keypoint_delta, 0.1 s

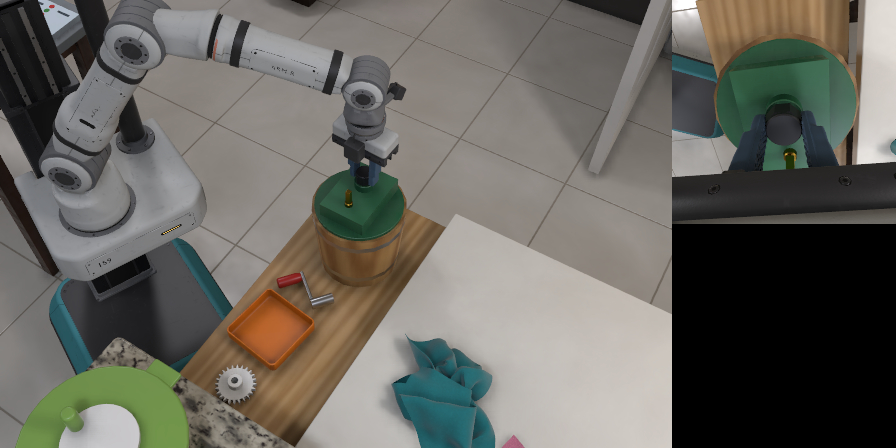R 30 1062 915, -1 100 0, 82 1 -58, 30. Camera 1306, -2 80 60, 100 2 0

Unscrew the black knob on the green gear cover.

R499499499523501473481500528
